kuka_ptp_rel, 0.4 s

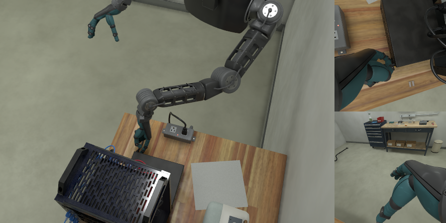R joints -13 128 32 132 80 -76 150, 492 -282 320, 54 25 -80, 32 -95 -8, 96, tips 15 -12 123, 21 106 124, 4 106 125, -13 107 122. L joints 60 -2 -44 55 22 -84 163, 739 3 70, 66 -47 -58, 19 -65 74, 0, tips 33 -78 94, 29 -111 121, 5 -41 64, -10 -38 59. Torso joints 367. Camera 1177 496 1395, -42 -29 -86, -54 84 -2

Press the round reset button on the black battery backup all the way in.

L: PTP_REL {A1 -0.37, A2 0.29, A3 -0.04, A4 0.88, A5 -0.04, A6 -0.36, A7 0.21}
L: SET_index({index_x -0.4, index_y 2.9, index_z 0.7})
